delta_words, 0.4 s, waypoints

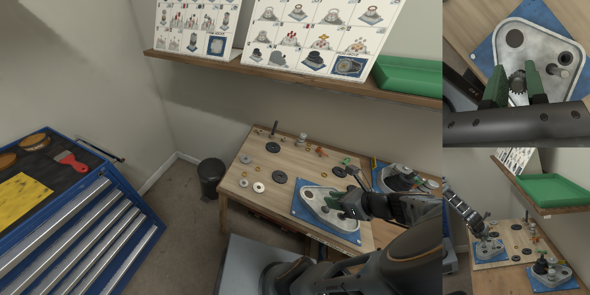R 389 496 224, -29 83 49, 86 0 51, 26. Base. Camera 1408, 0 72 69, 100 0 0

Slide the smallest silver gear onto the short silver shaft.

R down 44 near 1 tipaway 0 close 26 B500500500
